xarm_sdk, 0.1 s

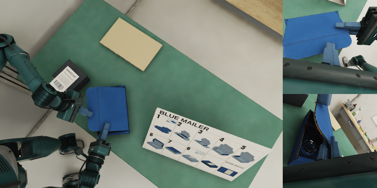R 428 143 111, 40 89 -23, 53 -2 85, 7. L 375 201 160, 47 -28 -84, -51 -86 1, 0. Base. Camera 559 43 1058, 4 21 -98, 98 -20 0
right.set_servo_cartesian([427.8, 142.9, 111.1, 105.4, -28.7, 148.2])
right.set_gripper_position(52)
left.set_servo_cartesian([375.0, 200.5, 159.5, 179.5, -33.2, -30.1])
left.set_gripper_position(0)
base.move(0.0, 0.0, 0.0)

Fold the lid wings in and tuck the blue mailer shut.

right.set_servo_cartesian([429.2, 142.9, 113.9, 104.7, -28.7, 148.3])
right.set_gripper_position(32)
left.set_servo_cartesian([371.9, 200.1, 142.6, 179.4, -32.8, -30.0])
left.set_gripper_position(2)
base.move(0.0, -0.1, 0.0)
